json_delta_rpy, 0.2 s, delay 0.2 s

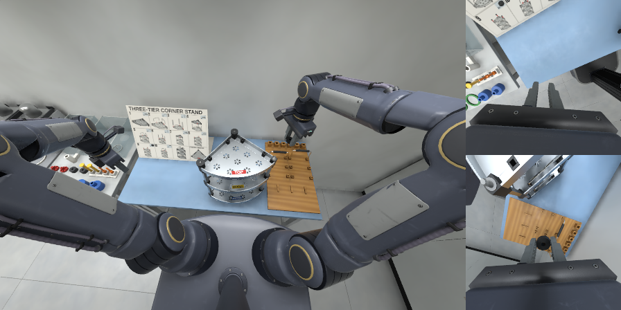R 443 -186 312, 0 -1 -100, 91 41 0, 28. L 309 476 231, 0 0 -100, -50 -86 0, 20. Base. Camera 42 6 785, 55 4 -84, 8 -100 0

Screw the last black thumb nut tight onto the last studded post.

{"right": {"position": {"x": -18.5, "y": 13.5, "z": 22.3}, "rotation": {"roll": -0.1, "pitch": 0.4, "yaw": 15.9}, "grip": 0.00}}
